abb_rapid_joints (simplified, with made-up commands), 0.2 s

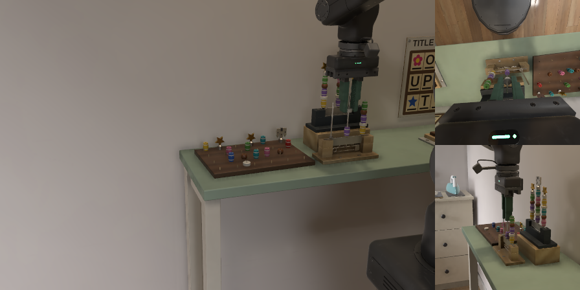R joints -15 18 97 0 65 12, 452 42 970, 0 0 -100, -6 100 0, 16. Torso joints 387. Camera -578 574 1262, 93 -19 -33, -21 -98 -1
MoveAbsJ [-15.4,17.8,97.4,0.3,64.8,11.9], v10, fine, tool0;
g_MoveTo 16.3;
Set_torso [387.1];

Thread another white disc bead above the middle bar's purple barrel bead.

MoveAbsJ [-15.5,20.1,99.8,0.3,60.2,11.9], v150, fine, tool0;
g_MoveTo 26.3;
